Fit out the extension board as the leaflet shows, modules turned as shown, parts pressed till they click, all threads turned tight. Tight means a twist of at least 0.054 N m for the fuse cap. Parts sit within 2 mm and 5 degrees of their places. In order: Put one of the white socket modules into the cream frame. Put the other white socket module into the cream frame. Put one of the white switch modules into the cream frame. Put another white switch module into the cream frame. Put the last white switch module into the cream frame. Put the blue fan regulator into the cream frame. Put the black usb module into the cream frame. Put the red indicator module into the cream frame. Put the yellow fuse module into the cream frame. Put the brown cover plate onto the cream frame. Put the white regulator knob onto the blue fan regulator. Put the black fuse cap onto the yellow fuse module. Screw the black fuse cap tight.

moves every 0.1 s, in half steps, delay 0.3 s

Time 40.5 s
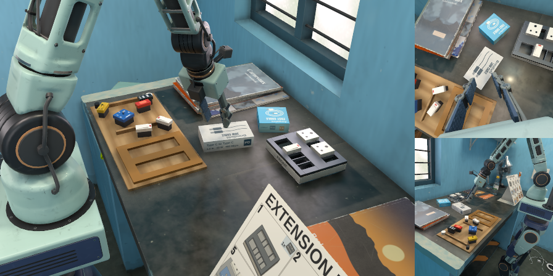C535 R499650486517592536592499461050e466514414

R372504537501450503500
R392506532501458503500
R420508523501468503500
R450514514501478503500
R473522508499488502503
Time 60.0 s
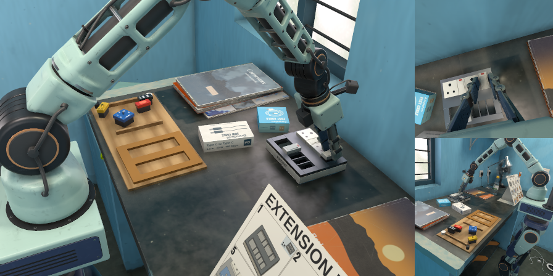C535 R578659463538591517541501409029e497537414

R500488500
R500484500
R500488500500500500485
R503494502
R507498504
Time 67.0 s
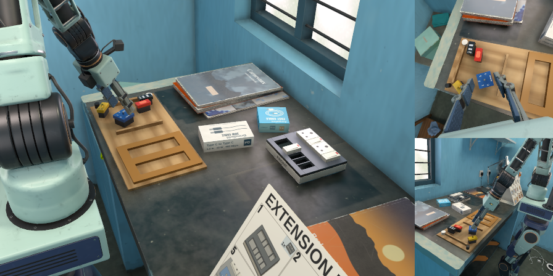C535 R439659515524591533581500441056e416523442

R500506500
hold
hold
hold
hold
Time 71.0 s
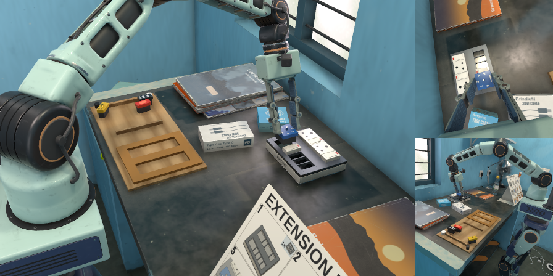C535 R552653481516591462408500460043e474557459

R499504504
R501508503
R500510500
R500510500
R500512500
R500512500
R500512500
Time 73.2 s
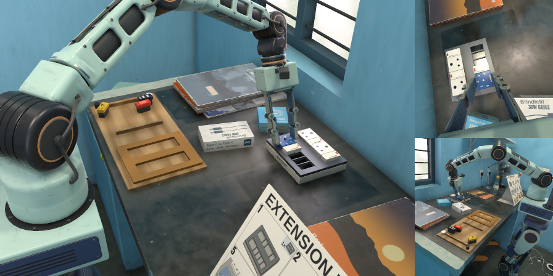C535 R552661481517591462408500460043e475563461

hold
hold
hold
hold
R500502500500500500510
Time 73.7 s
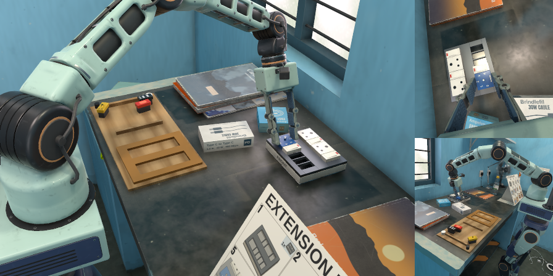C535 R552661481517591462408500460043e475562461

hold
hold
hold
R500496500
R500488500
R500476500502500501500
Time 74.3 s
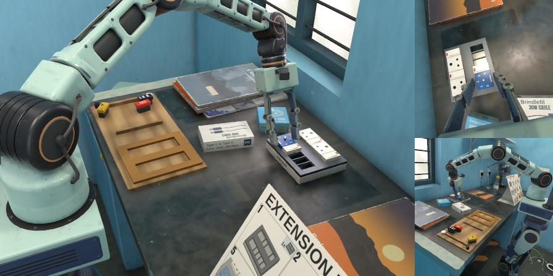C535 R552662481517591462408500460053e475562461

R500462500
R496452502
R487454508502500501500
R473466516505500503500
R450480529510500507500
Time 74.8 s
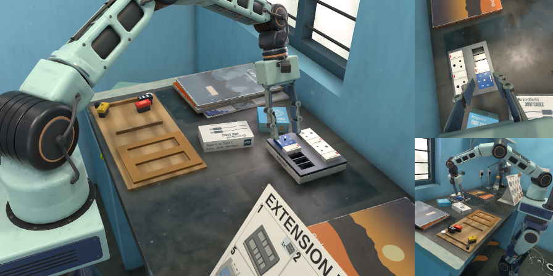C535 R552655482516591462408500460053e475559460

R426492542517498511500
R404498558523496513500
R388498567524498514500
R378498572528498516500
R376498574529496517500
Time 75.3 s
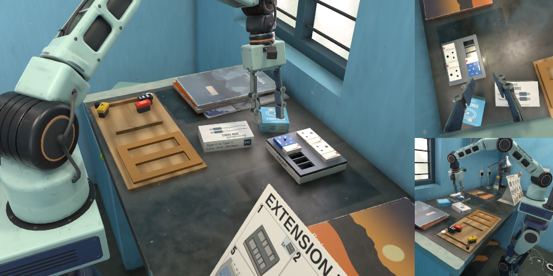C535 R536649491510596475409499459053e467547457

R375498573529496517500
R374500575531496515500
R374500575529498514500
R374500575529498517503
R374500575529496517500
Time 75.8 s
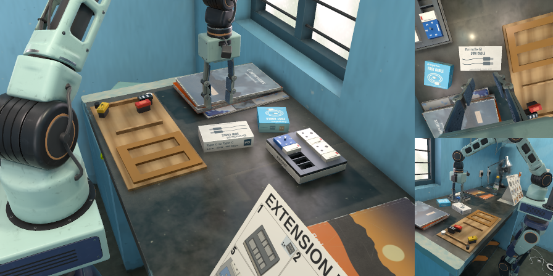C535 R505649509498600498410498456053e458536453

R379500573531496515500
R381500570529496514500
R394502562526498512500
R416506550522498510500
R438512538516498508500
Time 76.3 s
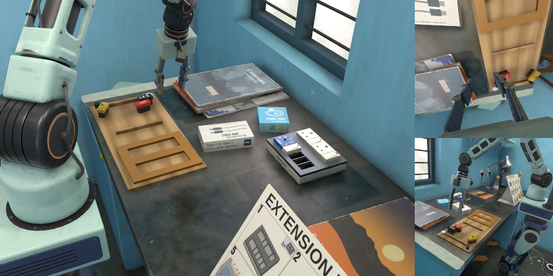C535 R471649529485596525412498452056e452530449

R464522522509498504500
R482528512506500502500
R495524504503500502500
R500518500
hold
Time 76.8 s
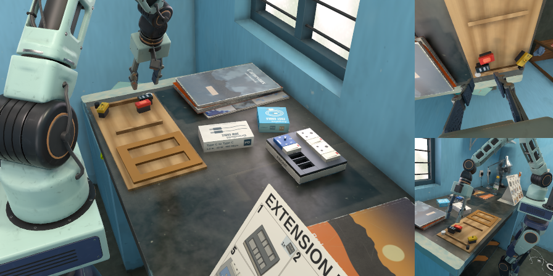C535 R453652540479590538413500451056e451531450

hold
hold
R500502500
R499506502
R498512503
R498520503
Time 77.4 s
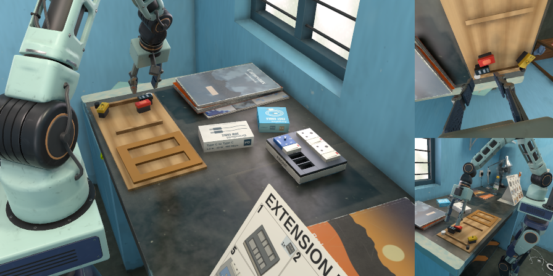C535 R453655540478589539413500451056e453533451

R499526502
R502524501
R502518501
R500512500500500500476
hold
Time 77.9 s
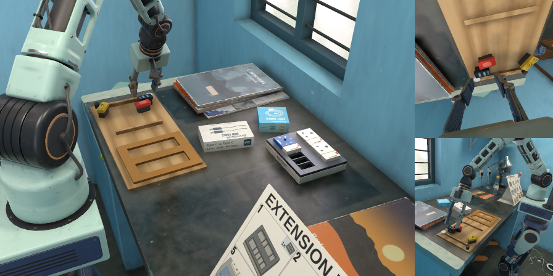C535 R453659541478589539413500451056e454535453

hold
hold
hold
hold
hold
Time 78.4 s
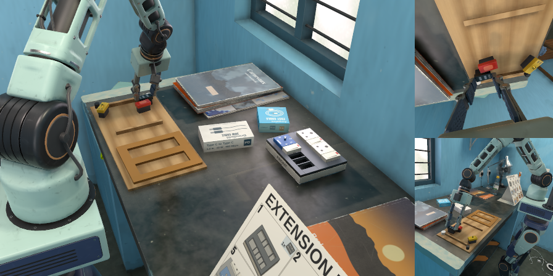C535 R453662541478589539413500451044e455537454

hold
R500490500
R500478500
R500460500
R500446500
R505438496
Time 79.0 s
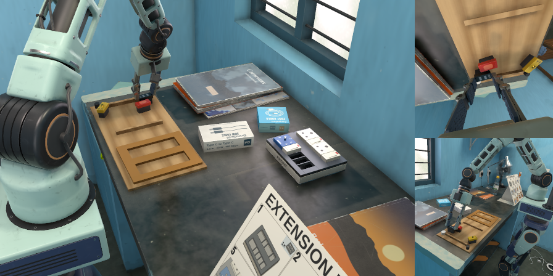C535 R453661541478589539413500451043e455536454

R515444488
R534460474500502500500
R557480461
R580494445
R601498431499502502500
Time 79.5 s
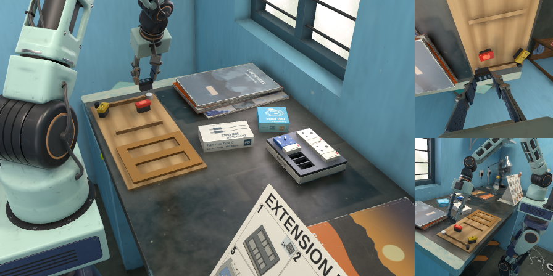C535 R455647539478589539413500451043e451529448

R614500419499504502500
R619500416
R621500415498502499500
R622502413498504499500
R622502413
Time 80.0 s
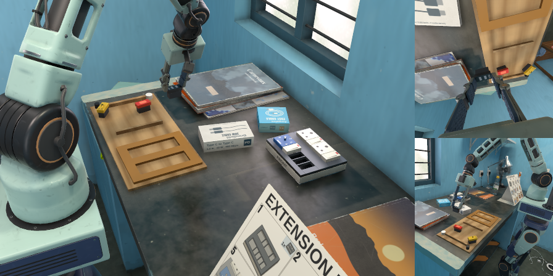C535 R480645521479589540412500453043e461524438

R621502415500504500500
R621500415500504500500
R620500417500504500500
R621502415498504499500
R621502415
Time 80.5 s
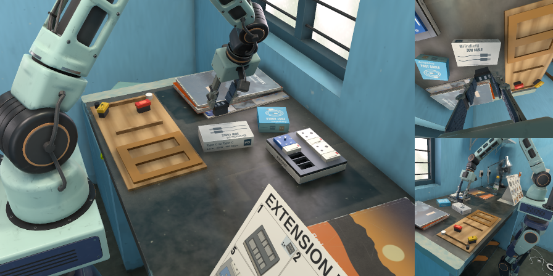C535 R513645498480589541410500456043e475525427

R616500419500504500500
R606502424
R587508438
R567514453499502497500
R540522472
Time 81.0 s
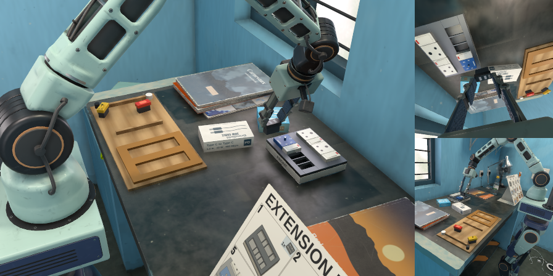C535 R548645473480589541409499459043e493534418

R522530486
R508528496500502500500
R503520499
R500508500
hold
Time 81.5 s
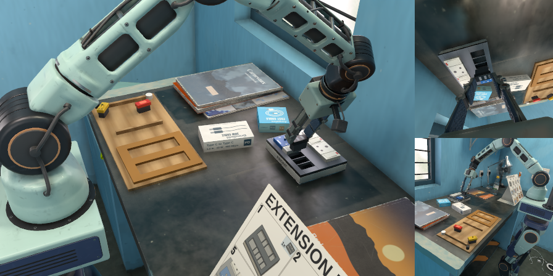C535 R558651466481589541408500460043e500542416

hold
hold
R499502502
R497504505
R497506505
R498510503
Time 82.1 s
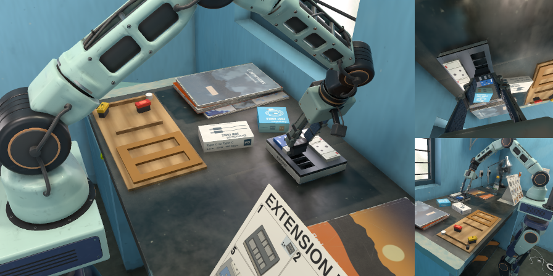C535 R558652466482589541408500460043e501542416

R500512500
R500512500
R500510500
R500510500
R500512500
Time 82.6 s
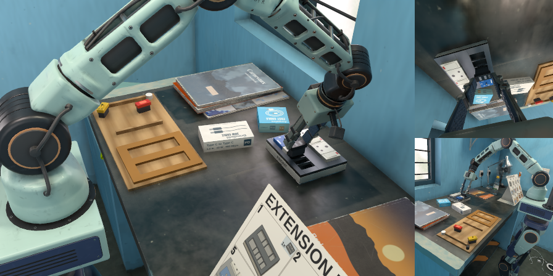C535 R558655467481589541408500460043e501543416

R501512498
R500512500
R500512500
R500516500
R500518500
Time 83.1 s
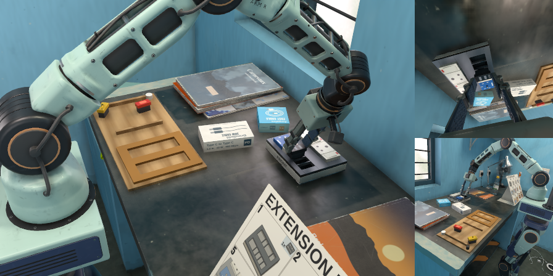C535 R558657467482589541408500460043e502544417

R500516500
R500516500
R500520500
R500524500
R500526500
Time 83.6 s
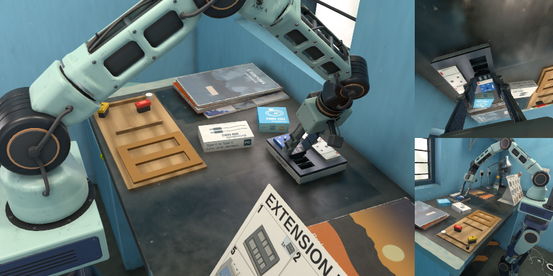C535 R558660467482589542408500460043e503546417

R498524499
R500528500
R502502501
hold
hold
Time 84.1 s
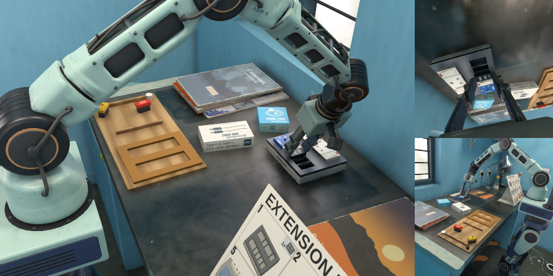C535 R558661467482589542408500460043e504547417

hold
hold
hold
R500504500500500500510
hold
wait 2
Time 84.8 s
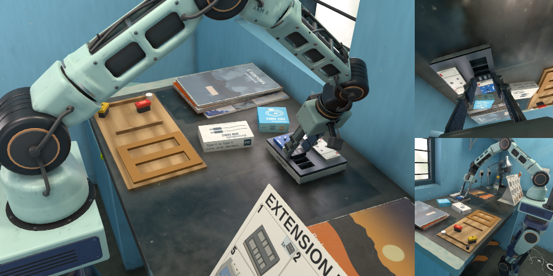C535 R558661467482589542408500460043e503547417

R498498499
R498492499
R500482500
R500468500
R500456500
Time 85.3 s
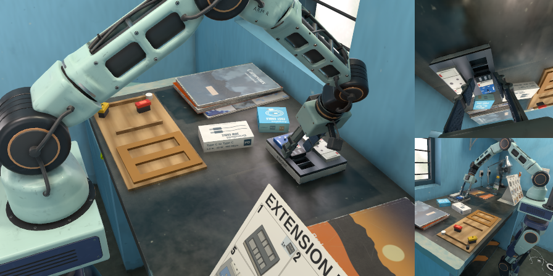C535 R558661467482589542408500460053e503546417

R492454504
R483458511
R466474523500498500500
R445488536
R421498551500496500500
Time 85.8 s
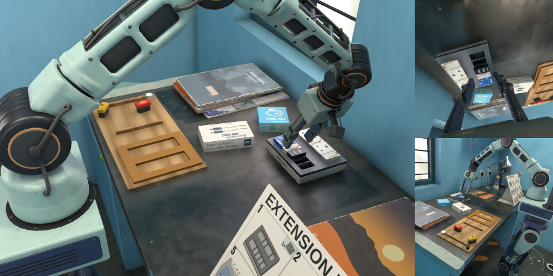C535 R557652467482589542408500460053e500542416

R401500562
R388500567498496499500
R379498573498494499500
R377498577499494502500
R378500575499494502500
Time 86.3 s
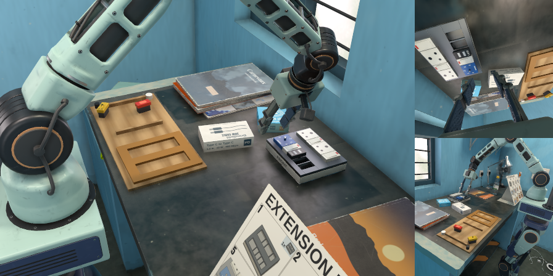C535 R540649478481589541409500458053e491533420

R379500573
R378498575500496500500
R375500576500494500500
R377500577500494500503
R378500575502494501500
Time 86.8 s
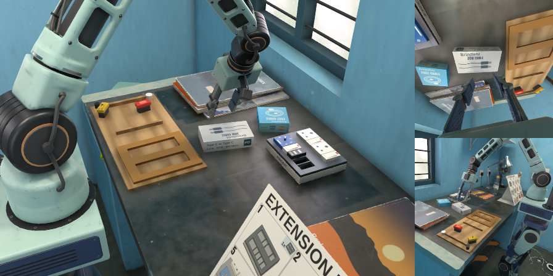C535 R508649498480590539411500454053e476525427

R382498573502494501500
R387500569500496500500
R394500566500496500500
R412502552
R436506539502498501500
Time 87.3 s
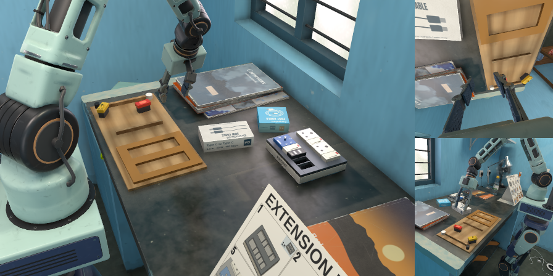C535 R474649518478590538414500450056e462524436

R459514526
R478524514500498500500
R491524506
R497518501
R501510498
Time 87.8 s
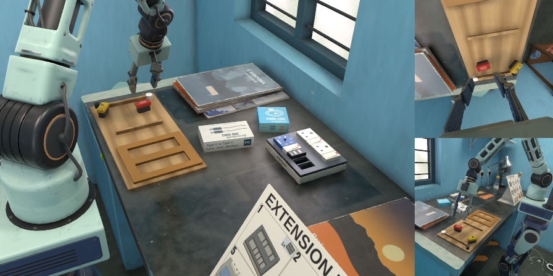C535 R453651532477590537415500447056e453527446

hold
R500500500
hold
hold
R502502501
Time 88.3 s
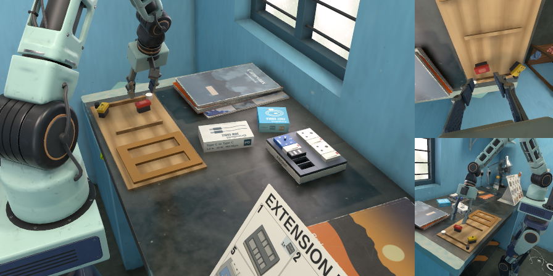C535 R452655532477590537415500447056e454529447

R502506501
R500514500
R500522500
R500528500
R500528500
R500522500
R500516500500500500476
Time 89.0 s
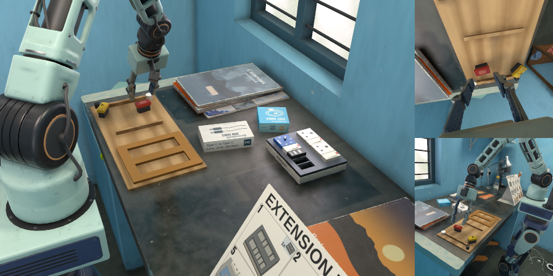C535 R452657532477590537415500447056e455530448

hold
hold
hold
hold
hold
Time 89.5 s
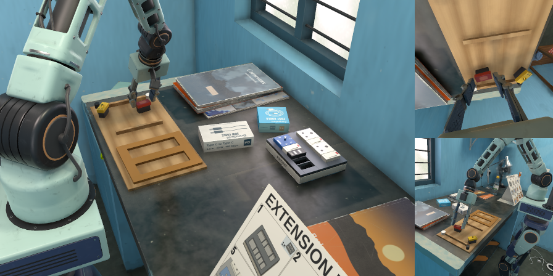C535 R452663532477590537415500447047e457533450

hold
hold
R500492500
R500480500
R498460499
R500444500
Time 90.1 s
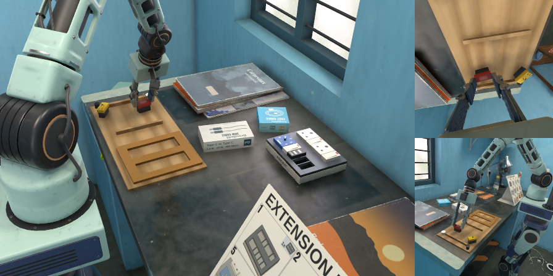C535 R452662532477590537415500447043e457533450

R505438496
R517440489
R534460477
R558478464499502502500
R583492447499504502500
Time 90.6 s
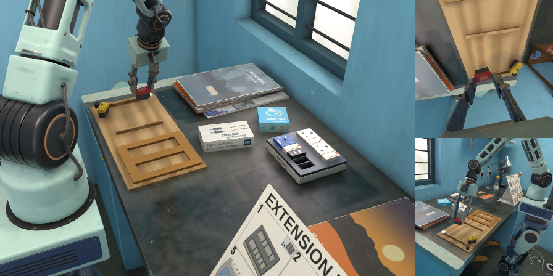C535 R453649531477590538415500447043e452527445

R602498433500504500500
R615500425500504500500
R621502422500506500500
R625502420
R625502420498504499500
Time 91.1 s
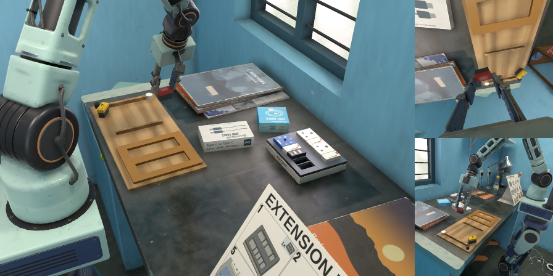C535 R473645518478590538414500449043e459522436

R625502420498506499500
R625502420500506500500
R625500417500504500500
R624500419498504499500
R625502420498506499500
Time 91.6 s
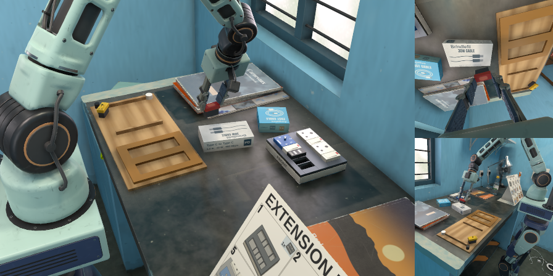C535 R507645496480590539411500454043e472523426

R621502422500506500500
R617500424500506500500
R610502429
R589506442501504498500
R568514456501504498500
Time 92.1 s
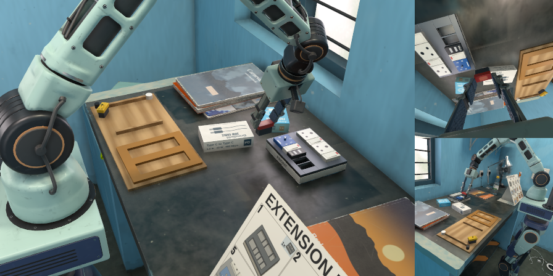C535 R540645474481590540409499458043e487530419

R542522473
R523530487
R509528497
R501520498
R500510500
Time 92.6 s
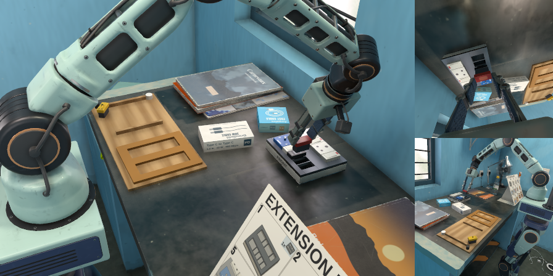C535 R559649462482590541408500460043e499540414

hold
hold
hold
hold
R500502500
R500506500
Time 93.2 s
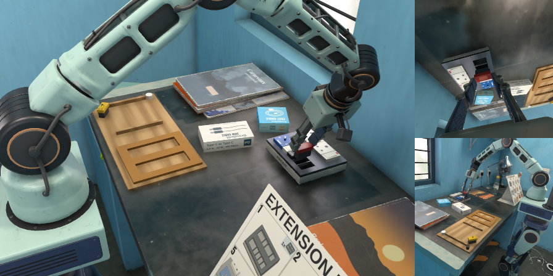C535 R560653461482590541408500460043e501542415

R500510500
R500512500
R500512500
R500510500
R500510500
R500512500
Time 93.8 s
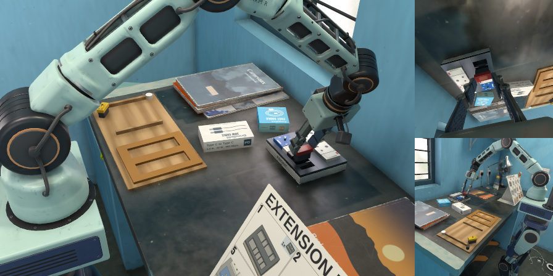C535 R560655461482590541408500460043e502543415

R500512500
R500512500
R500512500
R500514500
R500516500
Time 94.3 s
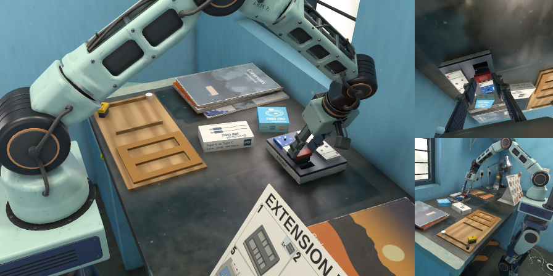C535 R560658461482590541408500460043e503545415

R500516500
R500514500
R500518500
R500522500
R500526500
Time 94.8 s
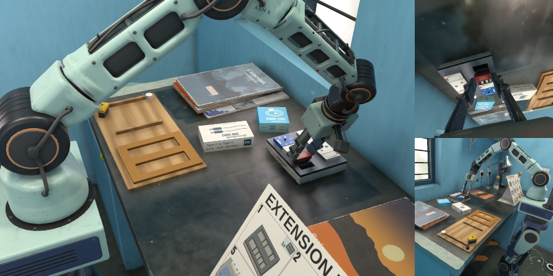C535 R560660461482589541408500460043e504546415

R500526500
R500526500
R502502501500500500500
hold
hold
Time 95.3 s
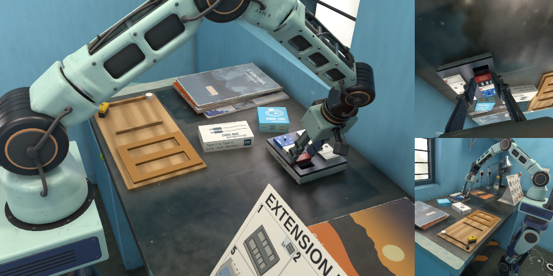C535 R560661461482589541408500460043e505547415

hold
hold
hold
R500504500498500499510
hold
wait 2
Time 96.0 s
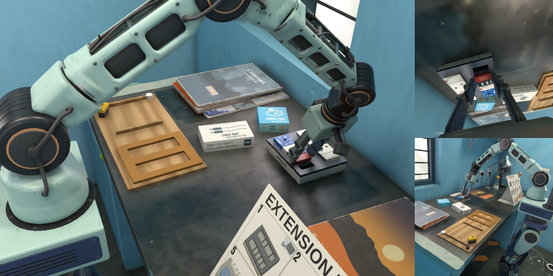C535 R560661461482589541408500460043e504547415

hold
R500492500
R500484500
R498470499
R497456501
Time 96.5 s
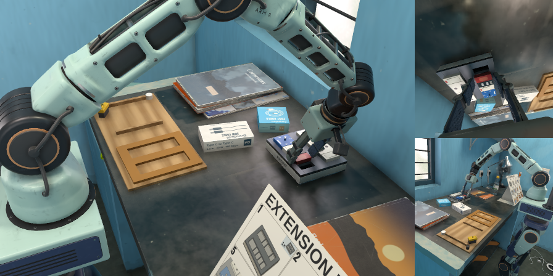C535 R560662461483590541408500460053e504547415

R493452503
R486456507499498502500
R467470517499492502500
R446486527500488500500
R421498536500484500500
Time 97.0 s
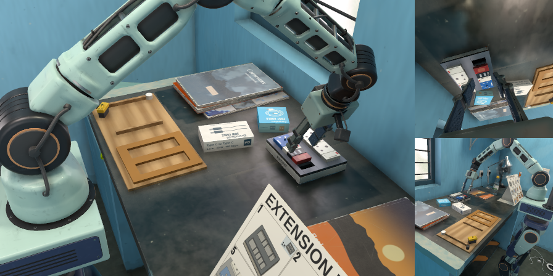C535 R559652462483590540408500460053e501542415

R400500546500480500500
R386500556500476500500
R377500558499474502500
R375500558499474502500
R374500560500474500500
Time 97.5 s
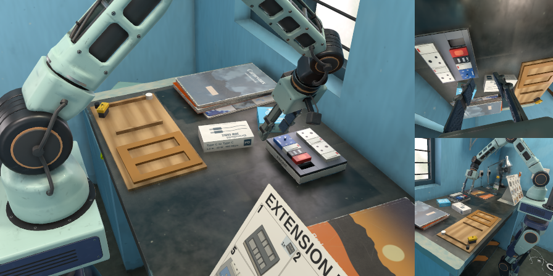C535 R539649471477590538415501447053e492533417

R373498562500474500500
R375498558499474502500
R375500558499474502500
R375500558499474502500
R375500561500474500500
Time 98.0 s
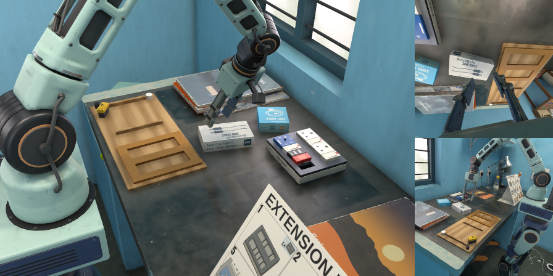C535 R505649488469590531430501428053e480526424

R373500562500474500500
R374500560502474501500
R374498560502474501503
R375498558500474500500
R372500559500474500500
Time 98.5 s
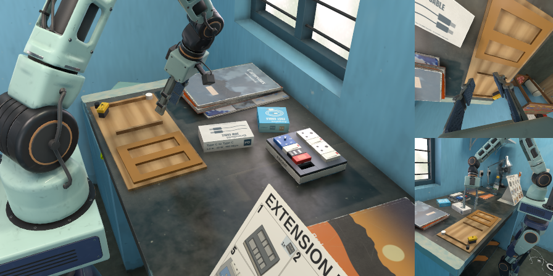C535 R471649504463590521450500413053e468524433

R378500558502476501500
R388500553502478501500
R409504543500482500500
R427508533500486500500
R455516521502492501500
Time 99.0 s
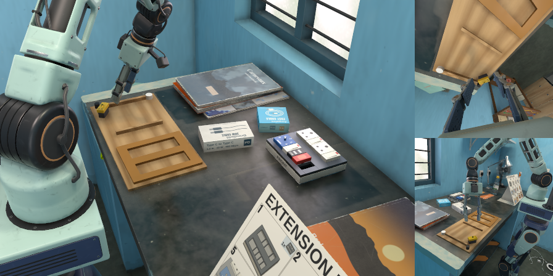C535 R435649521459590511474500403056e455529447

R478524512502496501500
R491524506502498501500
R496520502
R500510500
R503504499
